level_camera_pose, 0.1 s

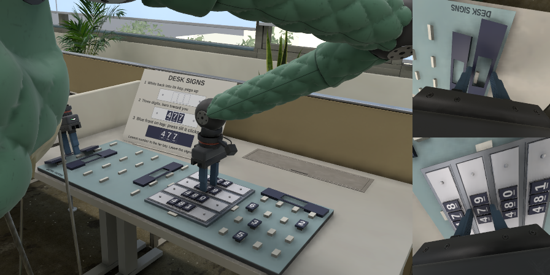R 23 516 1053, 0 100 0, -59 0 -81, 39. L -440 521 1285, 23 96 -17, -77 29 57, 41. Camera 560, 1 34 94, 100 -3 0
R506629513500600500441500419039 L390630571523596483423529557041

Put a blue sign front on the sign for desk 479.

R508624513500600500441500419051 L392625571523596483425528559036
